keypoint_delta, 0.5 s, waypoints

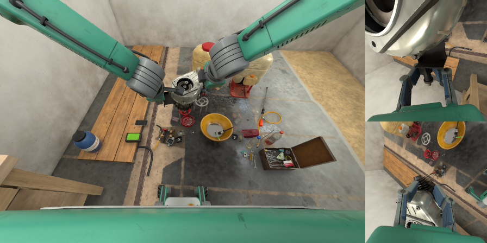R 87 360 405, -9 84 54, 13 55 -83, 35. L -96 390 374, -3 83 55, 15 55 -82, 22. Base. Head 0 57. Camera 1405, 0 84 54, 100 1 0

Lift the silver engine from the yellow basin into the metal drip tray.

R481493495493502494489497501 L505492495510485522516510485 B444541597 E500500
